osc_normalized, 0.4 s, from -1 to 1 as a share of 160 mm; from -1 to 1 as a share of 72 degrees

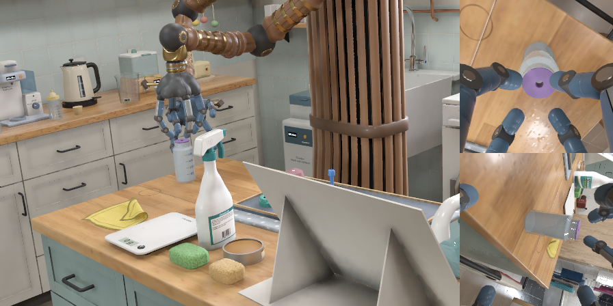R 478 -150 107, 41 81 -42, 77 -5 64, 169, tips 0 -95 179, 95 0 179, 0 94 179, -95 0 179. L 598 2 161, 1 -1 -100, -14 -99 1, 50, tips 0 34 179, 35 0 178, 0 -35 179, -35 0 179. Camera 1559 1820 632, -51 -82 -26, -83 54 -9

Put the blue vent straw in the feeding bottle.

[-0.001, 0.002, 0.001, 0.000, 0.000, 0.000, -0.74, 0.000, 0.000, 0.000, 0.000, 0.000, 0.000, 0.000, 0.000, 0.000, 0.000, 0.000, 0.000, -0.057, 0.479, 0.099, -0.043, -0.167, -0.002, 0.60, 0.000, -0.005, 0.005, 0.001, 0.000, 0.004, 0.000, 0.005, 0.004, 0.001, 0.000, 0.004]
